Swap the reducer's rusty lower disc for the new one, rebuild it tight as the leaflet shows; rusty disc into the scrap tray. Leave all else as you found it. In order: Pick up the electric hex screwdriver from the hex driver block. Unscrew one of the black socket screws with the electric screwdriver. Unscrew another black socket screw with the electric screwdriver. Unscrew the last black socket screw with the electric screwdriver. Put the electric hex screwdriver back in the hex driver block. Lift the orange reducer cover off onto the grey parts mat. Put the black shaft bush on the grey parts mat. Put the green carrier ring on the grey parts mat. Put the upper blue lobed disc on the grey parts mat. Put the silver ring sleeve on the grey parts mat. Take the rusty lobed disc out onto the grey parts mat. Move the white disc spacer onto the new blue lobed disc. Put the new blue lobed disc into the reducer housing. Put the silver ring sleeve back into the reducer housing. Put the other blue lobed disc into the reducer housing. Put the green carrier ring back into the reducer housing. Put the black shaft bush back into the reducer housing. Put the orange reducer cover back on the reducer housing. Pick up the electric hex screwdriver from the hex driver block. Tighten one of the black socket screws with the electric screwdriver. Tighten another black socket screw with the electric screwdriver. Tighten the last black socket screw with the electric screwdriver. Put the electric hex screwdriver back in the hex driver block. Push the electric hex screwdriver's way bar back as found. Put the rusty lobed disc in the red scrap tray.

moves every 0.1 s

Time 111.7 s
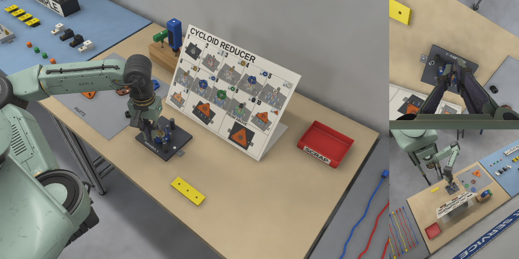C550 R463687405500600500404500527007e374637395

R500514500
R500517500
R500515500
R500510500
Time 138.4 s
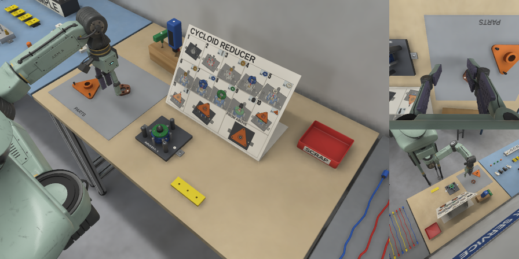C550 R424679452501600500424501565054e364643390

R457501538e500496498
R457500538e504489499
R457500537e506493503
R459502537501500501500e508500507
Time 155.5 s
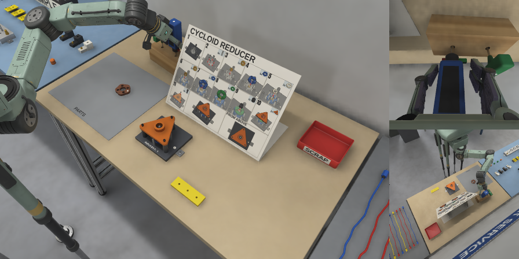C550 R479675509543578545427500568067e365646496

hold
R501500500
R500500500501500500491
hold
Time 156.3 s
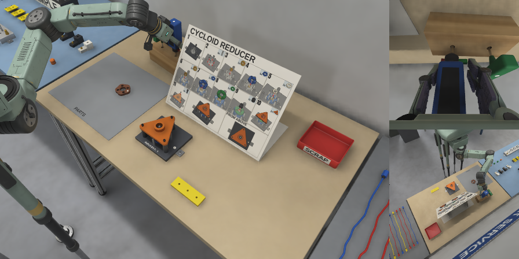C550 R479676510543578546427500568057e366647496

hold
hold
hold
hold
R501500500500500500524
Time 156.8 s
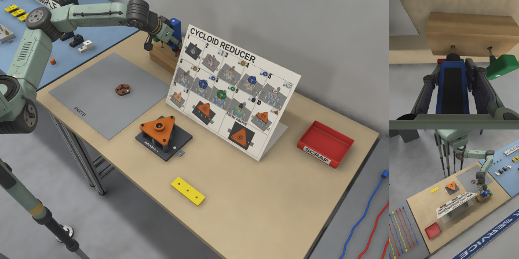C550 R480676510543578546427500568045e366647496

hold
hold
hold
hold
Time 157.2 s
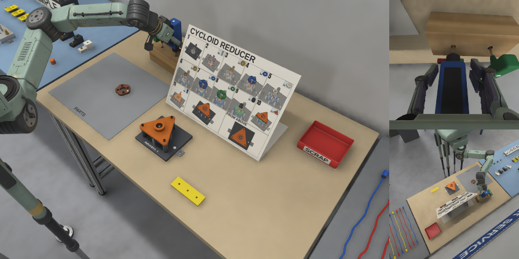C550 R480676510543578546427500568069e366647496

hold
R499499499
R497496497
R495491495498500501496
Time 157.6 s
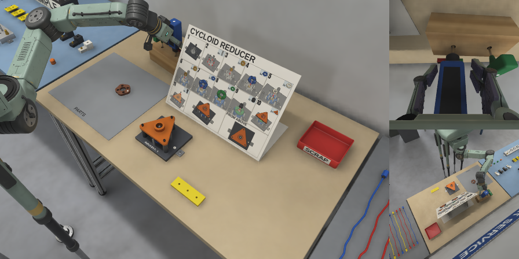C550 R479676509543578546427500568070e366647496

R497484496494500506500
R500480498489500510500
R504482501488500511500e525484492
R505488504491500509500
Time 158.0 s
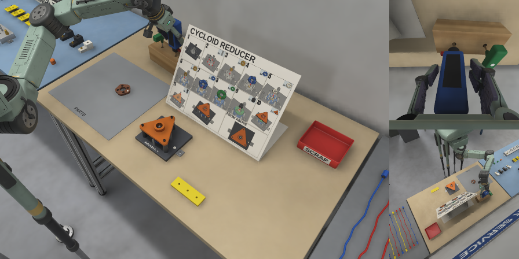C550 R479669508534587536427500568065e372642494

R503493503495500505500
hold
hold
R500500500500500500460
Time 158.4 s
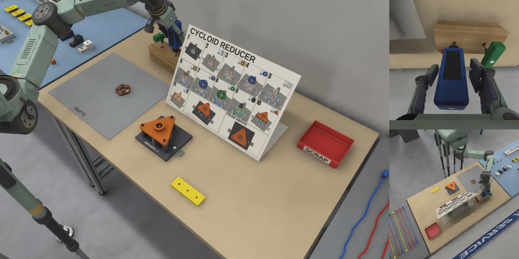C550 R480667509530590532427500569065e376640493

R500500500500500500460
R500500500500500500460
R500500500500500500460
R500500501500500500460
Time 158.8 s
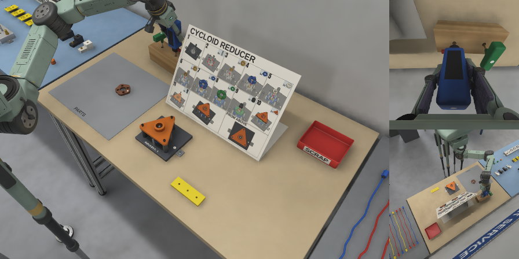C550 R480667509530590532427500569041e376640493

R500501501500500500460
R500501500500500500490
R500501500500500500490
R500501500500500500490
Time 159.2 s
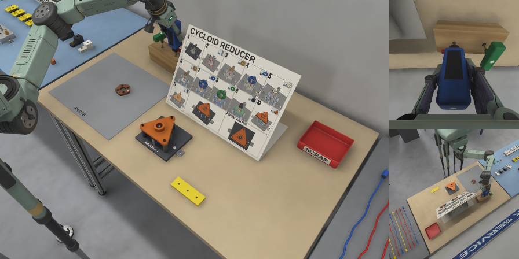C550 R480667509530590531427500569041e376640493

hold
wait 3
R501494500
R501486500
R500472500
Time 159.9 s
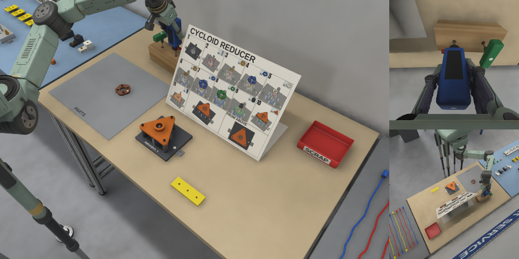C550 R480665509530590531427500569041e376639492

R500461500e506481491
R500454499e508476488
R499453498501500500500e508476487
R493459488501501500500e502480489
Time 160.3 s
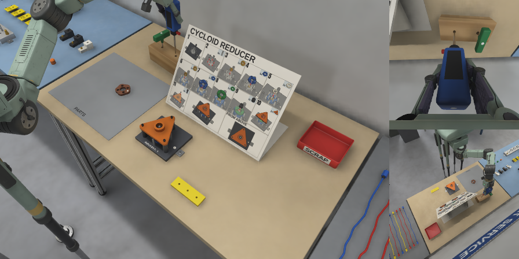C550 R480648509530590531427500569041e380631488

R487469477501502500500e492484493
R479480465500506500500e481490499
R474489457500509500500e475496503
R472496454500511500500e474501505
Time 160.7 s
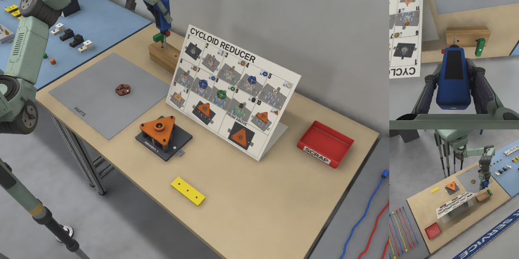C550 R472638496533590530433500574041e373626487

R473499452499513500500e477504505
R474500451499514501500e481505505
R475500448499515501500e485504504
R480500447499515501500e492502502
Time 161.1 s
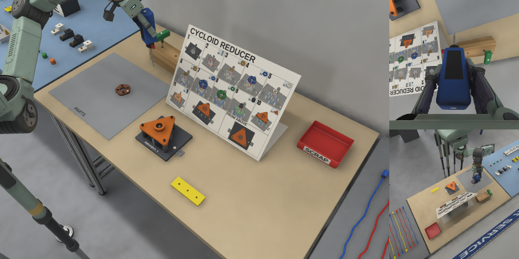C550 R460638473539590522451500587041e364628489

R484500445499515501500e498501501
R490500445499515501500e506500499
R494500443499515500500e512498498
R497500442499515500500e517496496
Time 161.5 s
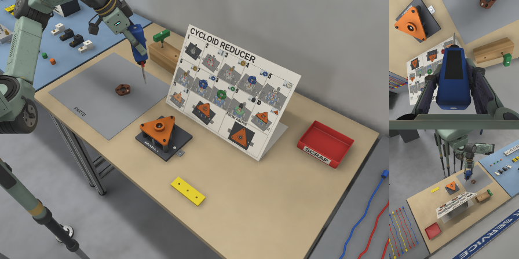C550 R456638450542590514469500595041e366628488

R499499442500515500500e520493494
R500500442500515500500e523492492
R500503443499514500500e524492491
R500511447499511500500e525497493
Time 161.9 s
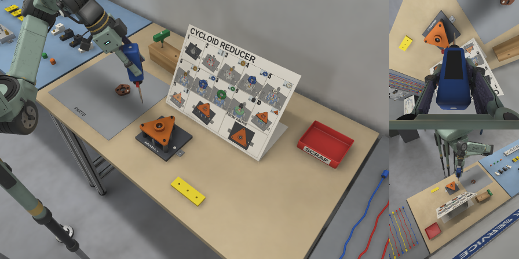C550 R456639429544590506487499599041e374624485

R500520453499508500500e533508497
R500523470499505500500e527515501
R500520487
R500512497
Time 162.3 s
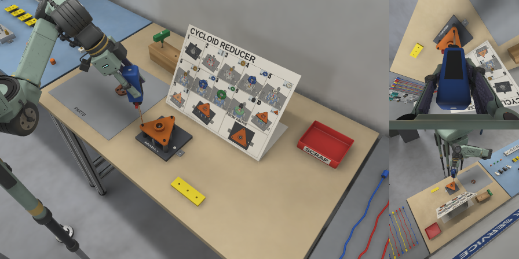C550 R456648416544590502495500600041e384628485

hold
hold
hold
R499499500
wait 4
R499500500
